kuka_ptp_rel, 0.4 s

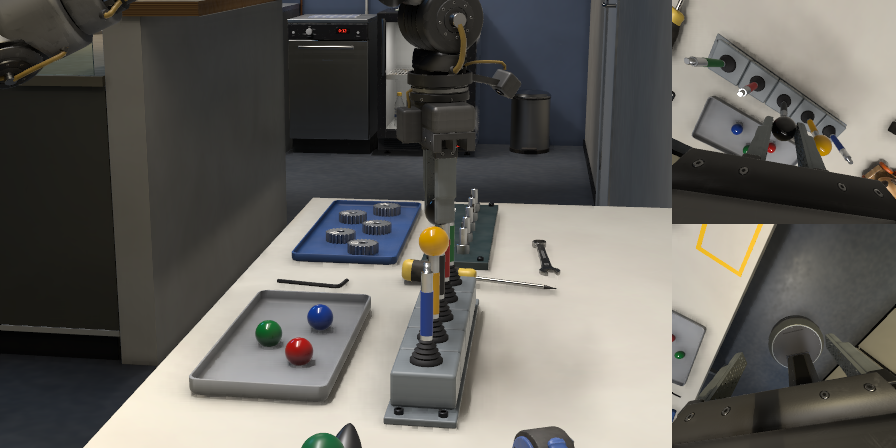R joints 129 -2 -104 94 -71 38 -172, 457 19 272, 0 0 -100, 0 -100 0, 110. L joints -51 133 28 70 -69 34 171, 534 589 175, 0 1 -100, 92 -40 0, 31. Torso joints 667. Camera 1467 -194 456, -80 55 -24, 57 82 -1

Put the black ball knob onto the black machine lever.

R: PTP_REL {A1 -0.02, A2 -0.07, A3 -0.05, A4 -0.12, A5 0.00, A6 0.03, A7 -0.06}
L: PTP_REL {A1 0.42, A2 0.45, A3 -3.25, A4 1.24, A5 4.03, A6 1.10, A7 -15.25}
L: GRIP(21.4)
